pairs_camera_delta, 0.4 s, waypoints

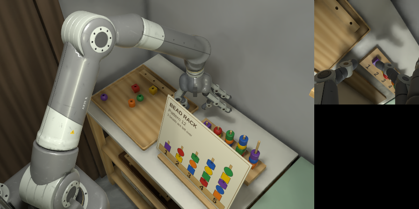R 146 2 1272, 10 64 76, 99 0 -13, 44, tips 0 -35 176, 30 123 159, 0 32 178, -30 120 161. Base. Camera 1116, -5 -64 -77

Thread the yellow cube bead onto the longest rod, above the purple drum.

position x=-104 y=-58 z=+112 rotation rx=+1.3 ry=+16.2 rz=+19.1 grip=+1 thumb thumb_x=+0 thumb_y=+0 thumb_z=+0 index index_x=+0 index_y=+2 index_z=-2 middle middle_x=+0 middle_y=+0 middle_z=+0 ring ring_x=+0 ring_y=+3 ring_z=-3 | base forward=+0 left=+0 turn_left=+0.0
